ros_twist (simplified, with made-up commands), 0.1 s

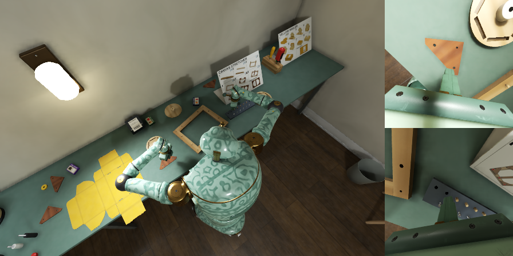R 493 -451 835, 0 1 -100, 68 -73 0, 0. L 415 189 855, 0 0 -100, 68 -74 -1, 0. Base. Camera -107 198 1999, 47 -21 -86, -53 -84 -9

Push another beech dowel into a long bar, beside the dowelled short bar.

right_twist: {linear: {x: 0.005, y: -0.038, z: -0.041}, angular: {x: 0.00, y: 0.00, z: 0.00}}
right_gripper: {position: 0.001}
left_twist: {linear: {x: 0.000, y: 0.000, z: 0.000}, angular: {x: 0.00, y: 0.00, z: 0.00}}
left_gripper: {position: 0.000}
cmd_vel: {linear: {x: 0.000, y: 0.000}, angular: {z: 0.00}}
